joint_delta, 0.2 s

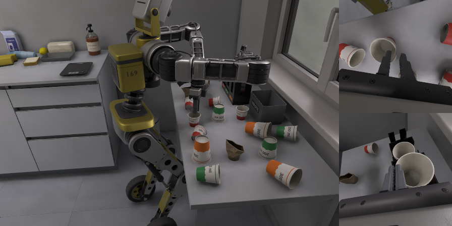R joints 89 39 -99 101 -89 29 -6, 513 -2 923, 33 71 -62, 91 -42 1, 3. L joints 94 -6 -110 110 -91 63 -111, 226 -97 810, -9 -9 -99, 71 69 -13, 20. Torso joints 353. Base. Camera -296 -1024 1431, 33 79 -51, 92 -40 -4

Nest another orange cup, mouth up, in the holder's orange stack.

R485498494496487487500497 L494497493497491495504500 B500500500
